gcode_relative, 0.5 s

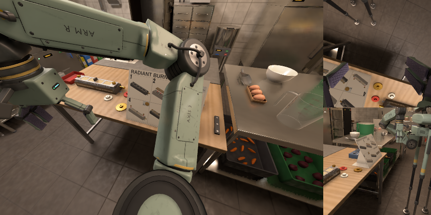R 426 243 286, 0 0 -100, 0 100 0, 120. Base. Camera 236 -4 530, 70 -3 -71, -4 -100 0

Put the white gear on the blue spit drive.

G91 G1 X0.0 Y0.0 Z0.0 A0.0 B0.0 C0.0 S120.0
M100 (base) 56.4 60.9 -3.7
